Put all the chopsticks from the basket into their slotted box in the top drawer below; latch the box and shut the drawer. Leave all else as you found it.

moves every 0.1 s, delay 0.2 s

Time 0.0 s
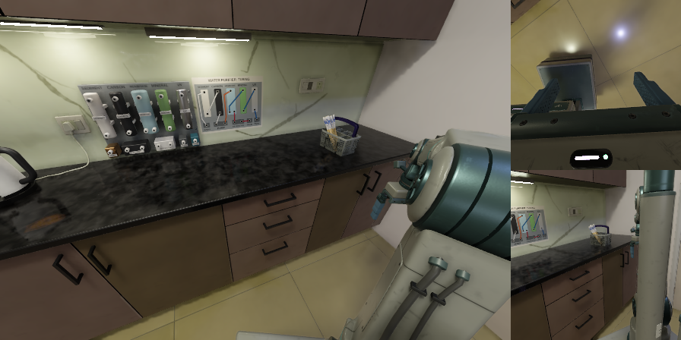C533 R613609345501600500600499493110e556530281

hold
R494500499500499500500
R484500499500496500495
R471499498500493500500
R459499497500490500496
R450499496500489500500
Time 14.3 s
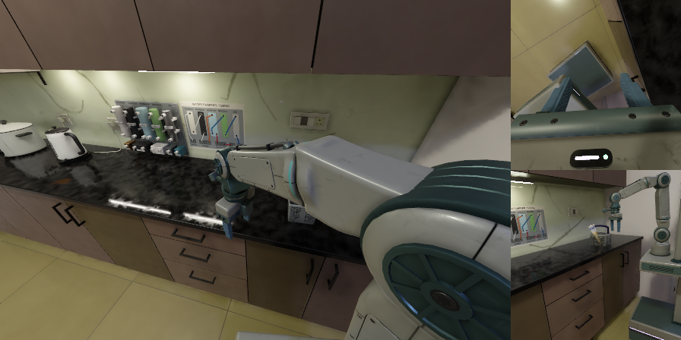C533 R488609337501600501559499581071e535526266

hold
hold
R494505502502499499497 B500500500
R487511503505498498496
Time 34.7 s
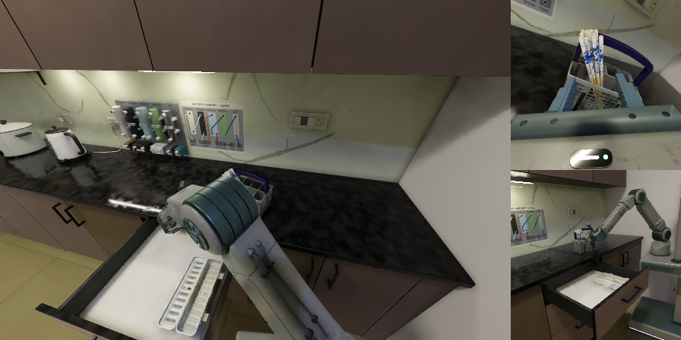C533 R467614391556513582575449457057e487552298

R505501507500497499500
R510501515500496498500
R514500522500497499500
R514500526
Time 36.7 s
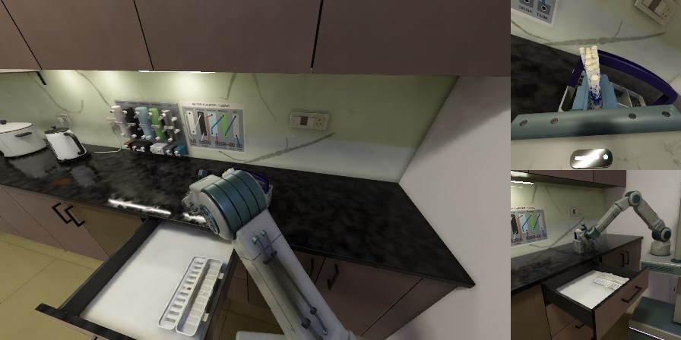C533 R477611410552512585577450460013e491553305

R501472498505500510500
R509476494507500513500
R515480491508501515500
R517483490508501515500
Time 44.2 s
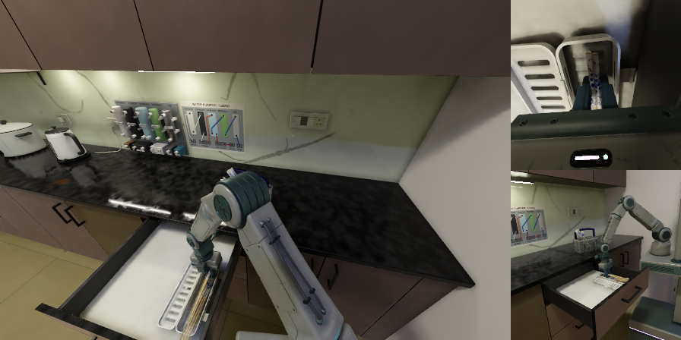C533 R454690341507599490597491479012e493562317

hold
hold
hold
R500500500500500500512
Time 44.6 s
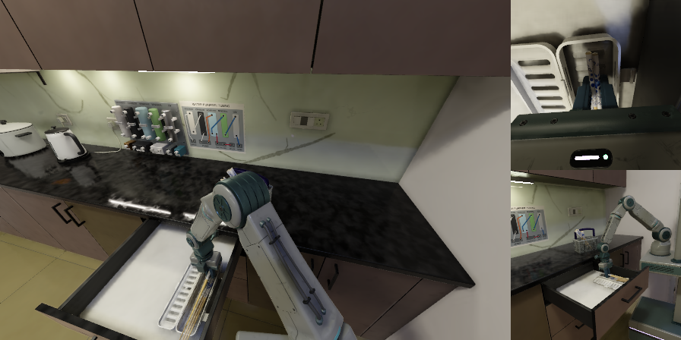C533 R454690341507599490597491479012e493562317

hold
hold
hold
R501498500
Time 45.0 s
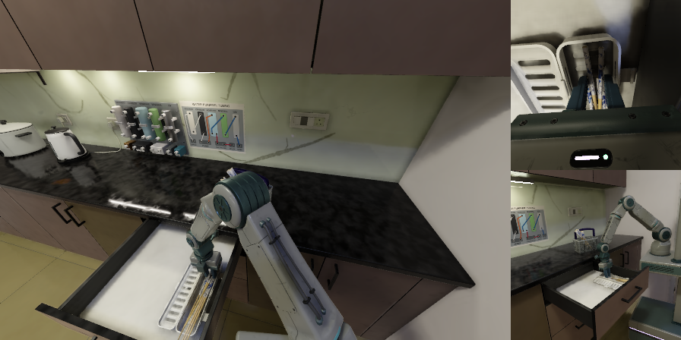C533 R454690341507599490597491479024e493562317

R501494500
R500487500500500500503
R500475500
R500464501500499500504
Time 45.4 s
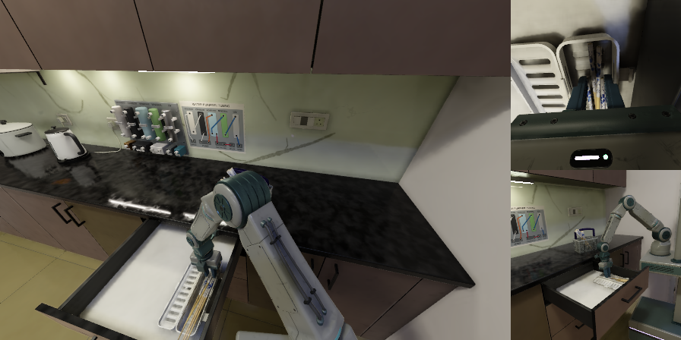C533 R454688341507599490597491479024e493561316

R501455504503499498500
R501452507507498495504
R501458511511497492500
R502467514514497490505
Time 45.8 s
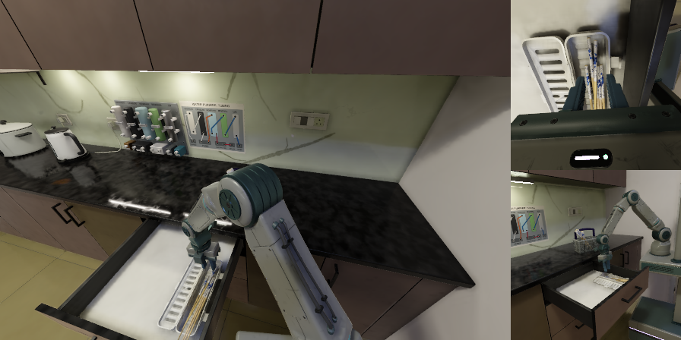C533 R455673342509599493597490480035e498553310

R502473516516497489500
R502473516516497489505
R502473516516497490500
R502473516516496490504e494496484
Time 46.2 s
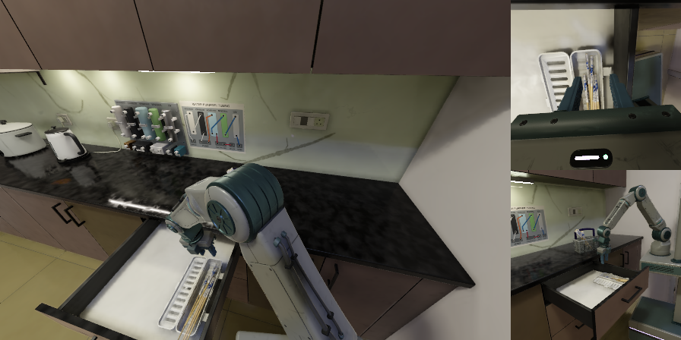C533 R455657349524596517596479480045e495546297

R502473516516496489500
R501472516516497489505
R501472516516497489500
R501472515516496489504
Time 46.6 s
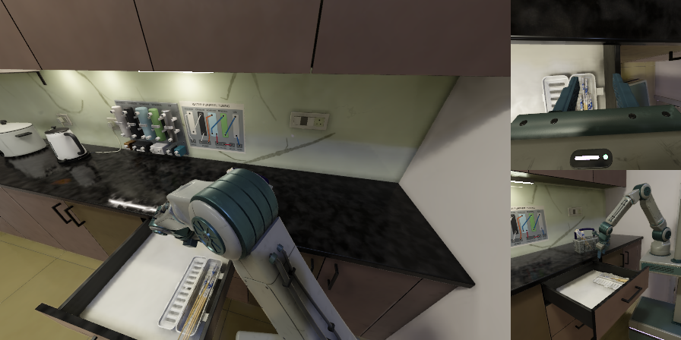C533 R456645355536584539593470479054e492545290

R501472516516496489500
R501471515516497490505
R501470515516497490500
R501470515516497489505
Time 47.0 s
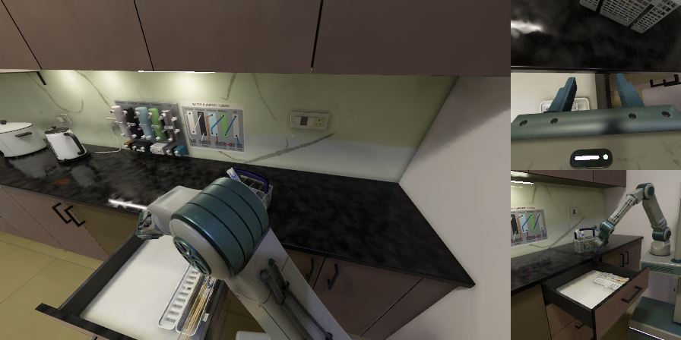C533 R456634361544569557589462476063e490545286

R501471515516496489500
R502472516516496489500
R507475521516497489500
R511481527516497490500
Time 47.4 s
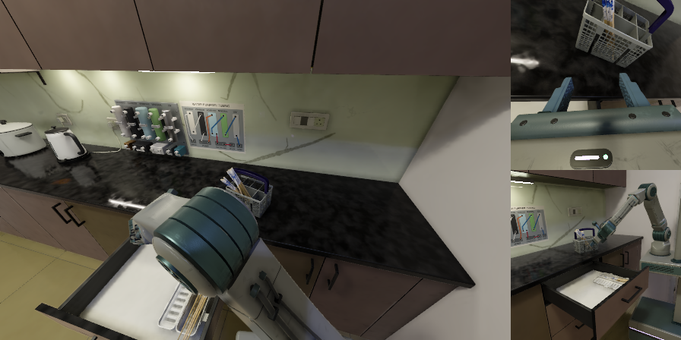C533 R457620368551544574584454470068e486546282

R516488532515497491500
R519493533513497492503
R516496527510498493500
R510497518507499495500
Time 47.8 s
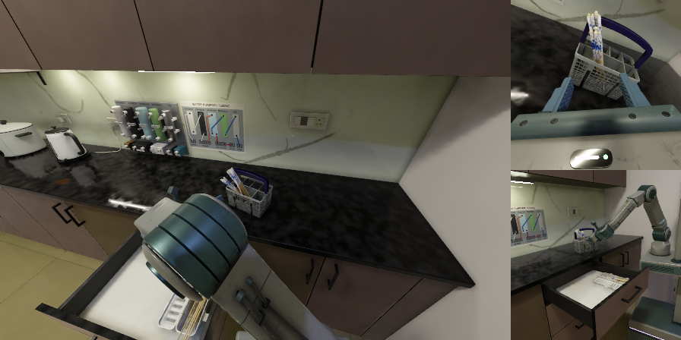C533 R463614381552520583578450463069e482550283

R505498507503499498500
R502500502
hold
hold
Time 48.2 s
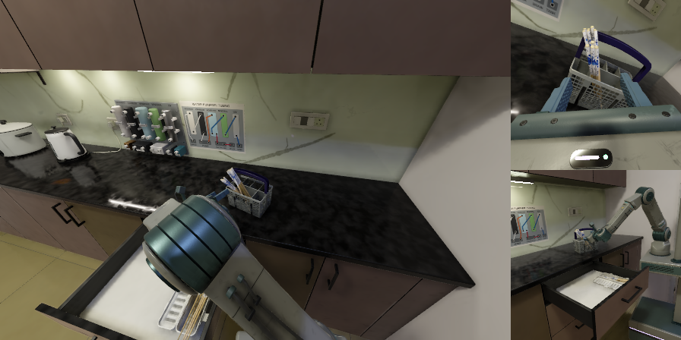C533 R465614385551513585577449461071e481551285

hold
hold
R496499493497501501500
R492499485494502503500
R487499475490503505500
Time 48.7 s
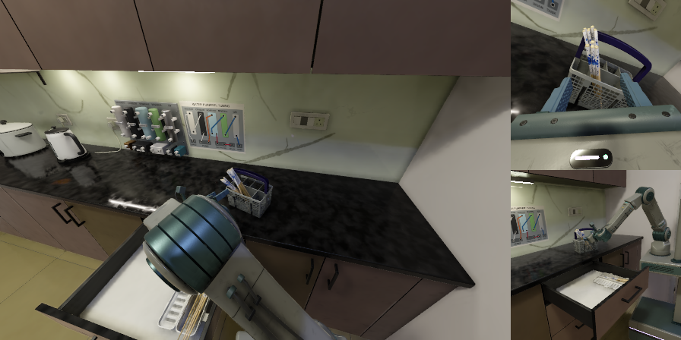C533 R465614384552514584577449461071e481551284

R484501469487505506500
R483505465485505507500
R485511463484506508500
R490517464484506509500
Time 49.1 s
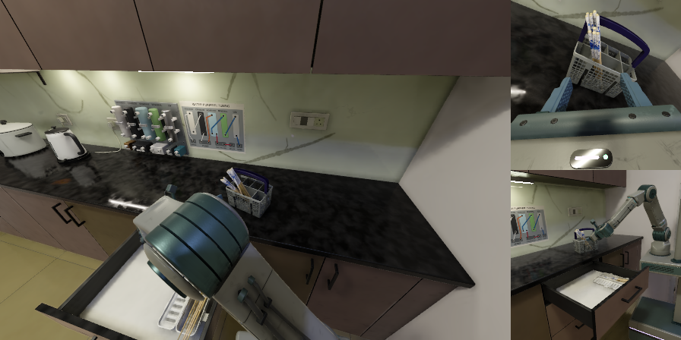C533 R459614374554530579579449465071e483548282

R493523465483506508500
R495526465483506508500
R496527465483506508500
R496527465484506508500
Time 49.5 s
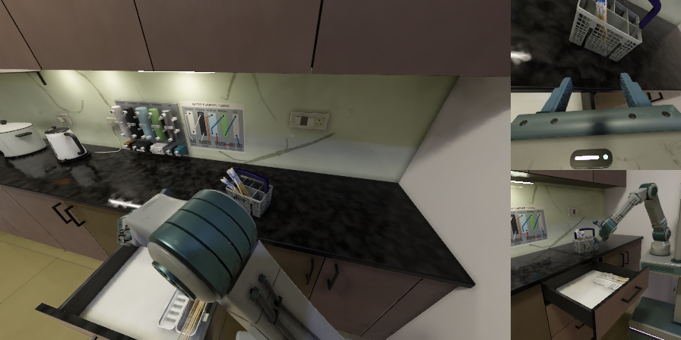C533 R455622359555553564582451471071e486546281

R496527465484506508500
R495527464483506508500
R495526464483506508500
R495526465483506509500
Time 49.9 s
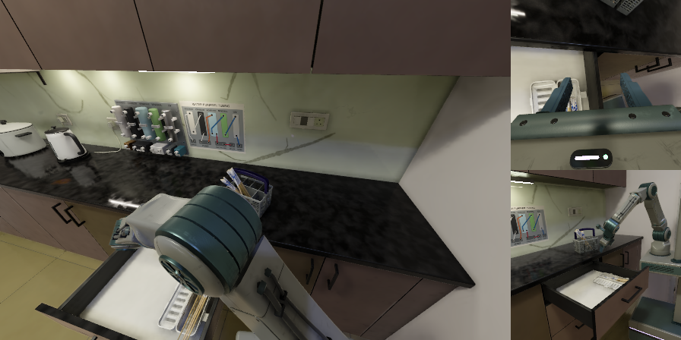C533 R453634344552573545585454475071e488545282

R495525464483506509500
R495525464483506508500
R494525464483506508500
R494525464483506508500
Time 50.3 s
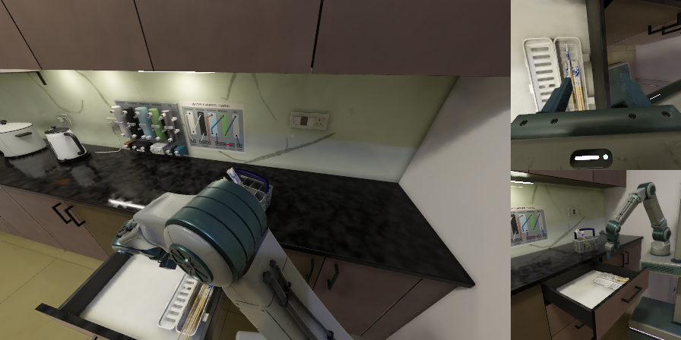C533 R451646327544588518589460478071e489545285

R495524464484506508500
R494524464484506508500
R494524464483506509496
R494526465483506509500
